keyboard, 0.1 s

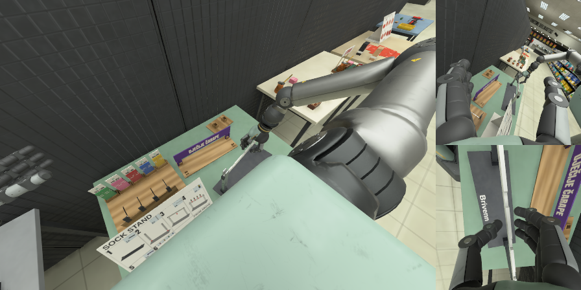R 162 620 423, -26 96 -3, -73 -18 66, 20, tips 0 -20 145, 23 19 146, 0 18 146, -23 19 147. L -376 274 138, 55 7 83, 79 -38 -49, 126, tips 0 76 145, 23 -74 147, 0 -74 147, -23 -74 147. Base. Head -39 55. Camera 871, 0 82 58, 100 0 0

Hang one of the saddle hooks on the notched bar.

R> a2 r13 w3 e1
